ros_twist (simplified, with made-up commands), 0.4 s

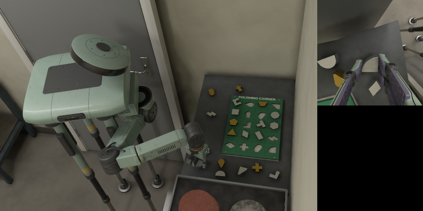R 470 -262 46, 0 0 -100, -84 54 0, 32. Base. Camera 557 -1157 1578, -14 63 -76, 98 -2 -19

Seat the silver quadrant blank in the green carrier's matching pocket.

twist: {linear: {x: 0.098, y: 0.012, z: 0.066}, angular: {x: 0.00, y: 0.00, z: 1.02}}
gripper: {position: 0.026}
cmd_vel: {linear: {x: 0.000, y: 0.000}, angular: {z: 0.000}}
